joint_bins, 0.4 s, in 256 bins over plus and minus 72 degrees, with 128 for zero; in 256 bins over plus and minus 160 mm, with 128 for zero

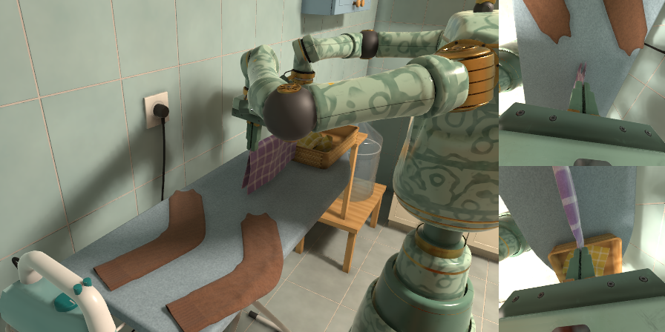R joints 89 14 -87 91 116 -111 24, 466 -15 1036, 7 -1 -100, 100 -3 7, 2. L joints 81 49 -77 106 116 -112 0, 473 233 1035, 8 -2 -100, 100 -3 8, 2. Torso joints 389. Base. Camera 18 1008 1416, 46 -77 -44, -85 -52 3

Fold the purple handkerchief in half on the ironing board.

117 131 120 144 113 136 139 0 112 136 125 144 110 141 131 14 128 128 128 128
